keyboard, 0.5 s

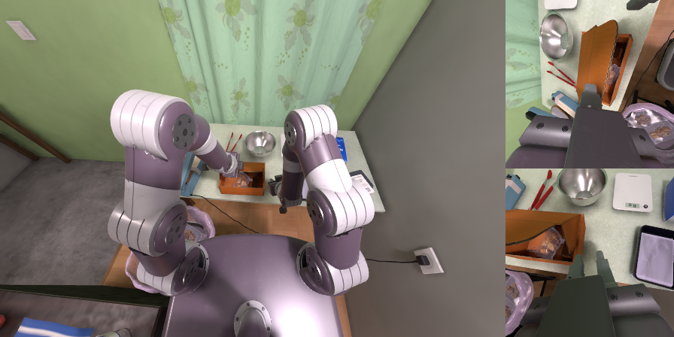R 107 675 401, -9 71 70, 97 -8 21, 26. L -66 601 430, 16 85 51, -8 53 -85, 0. Base. Head 0 55. Camera 1573, 0 82 57, 100 0 0

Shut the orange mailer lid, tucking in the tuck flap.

R> d16 r18 w51 k7 q20 l14 z24 L> a3 f39 s31 i1 z4
